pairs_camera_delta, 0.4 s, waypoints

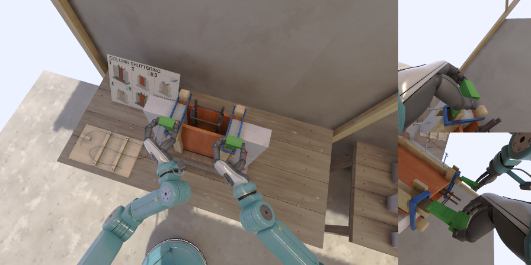R 105 37 673, 29 -82 49, -95 -29 7, 43, tips 15 16 124, 21 75 125, 5 75 126. L -110 -27 692, 29 -82 50, 95 29 -8, 44, tips 15 -14 124, 20 -72 125, 4 -73 125. Base. Camera 1203, 2 -36 -93

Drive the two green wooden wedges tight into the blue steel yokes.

R: position x=+17 y=+8 z=+23 rotation rx=+4.3 ry=-9.1 rz=+4.0 grip=-14 thumb thumb_x=+3 thumb_y=+38 thumb_z=-12 index index_x=-1 index_y=-25 index_z=-7 middle middle_x=+0 middle_y=-16 middle_z=-4 | L: position x=+17 y=+7 z=+22 rotation rx=+1.9 ry=-10.2 rz=+3.8 grip=-14 thumb thumb_x=+3 thumb_y=-40 thumb_z=-12 index index_x=+0 index_y=+26 index_z=-8 middle middle_x=+1 middle_y=+14 middle_z=-4
